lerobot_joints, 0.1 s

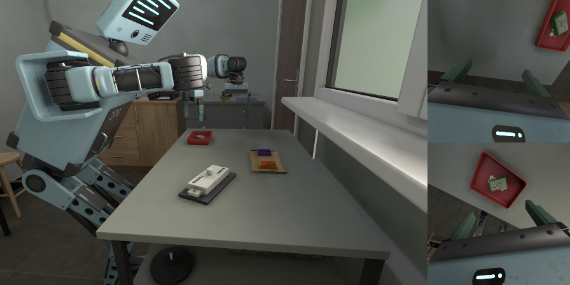R joints 128 0 -87 96 96 -92 61, 408 86 123, -1 1 -100, 58 -82 -2, 110. L joints 129 28 -89 74 95 -95 -57, 619 184 140, -1 -2 -100, -98 22 0, 110. Torso joints 311. Base. Camera 465 -912 320, 3 95 -31, 100 -4 -2
{"right_j1.pos": 128.2, "right_j2.pos": 0.5, "right_j3.pos": -86.9, "right_j4.pos": 96.1, "right_j5.pos": 95.7, "right_j6.pos": -91.9, "right_j7.pos": 60.6, "right_grip.pos": 100, "left_j1.pos": 129.3, "left_j2.pos": 28.5, "left_j3.pos": -88.8, "left_j4.pos": 73.7, "left_j5.pos": 94.8, "left_j6.pos": -95.0, "left_j7.pos": -57.2, "left_grip.pos": 100, "t1.pos": 310.9, "forward.pos": 0.0, "left.pos": 0.0, "turn_left.pos": 0.0}

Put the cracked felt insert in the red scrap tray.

{"right_j1.pos": 129.0, "right_j2.pos": 1.2, "right_j3.pos": -85.7, "right_j4.pos": 98.0, "right_j5.pos": 97.0, "right_j6.pos": -92.9, "right_j7.pos": 62.0, "right_grip.pos": 100, "left_j1.pos": 129.3, "left_j2.pos": 28.5, "left_j3.pos": -88.8, "left_j4.pos": 73.6, "left_j5.pos": 94.8, "left_j6.pos": -95.0, "left_j7.pos": -57.2, "left_grip.pos": 100, "t1.pos": 310.9, "forward.pos": 0.0, "left.pos": 0.0, "turn_left.pos": 0.0}
